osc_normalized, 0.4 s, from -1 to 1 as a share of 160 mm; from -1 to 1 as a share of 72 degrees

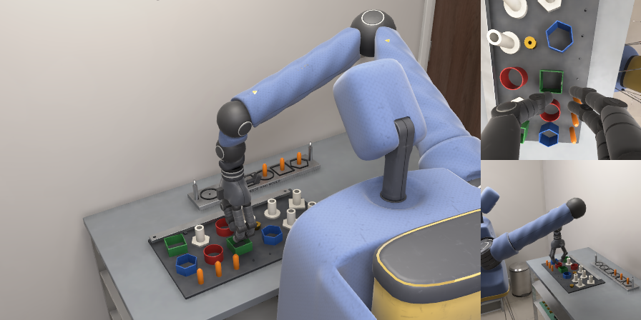R 578 105 902, 0 0 -100, -99 -13 0, 27, tips 0 -26 176, 15 24 178, -15 23 178. Base. Camera -563 487 1822, 82 -29 -50, -36 -93 -6

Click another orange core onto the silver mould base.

[-0.275, 0.174, -0.059, 0.006, -0.006, -0.001, 0.65, 0.000, 0.000, 0.000, 0.000, 0.000, 0.000, 0.000, 0.000, 0.000, 0.000, 0.000, 0.000]
